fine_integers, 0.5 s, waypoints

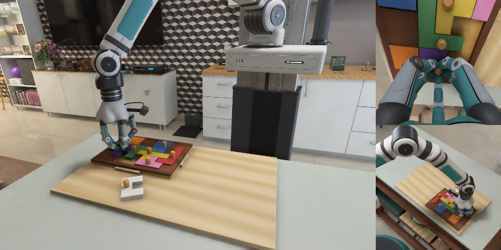R 558 -301 47, 1 1 -100, 79 -61 0, 13, tips 0 -15 146, 13 -5 147, 8 11 147, -9 12 146, -14 -5 146. Camera 1006 219 376, -79 -47 -38, -50 87 -3
55823,-30116,4668,-28170,-13798,-180,1335,0,-1504,14608,1326,-452,14665,845,1135,14659,-867,1203,14641,-1393,-479,14637

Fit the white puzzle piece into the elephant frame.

57058,-28252,8668,-28165,-13795,-173,3219,0,-2046,14666,2045,-681,14640,1278,1799,14633,-1351,1786,14614,-2159,-684,14613
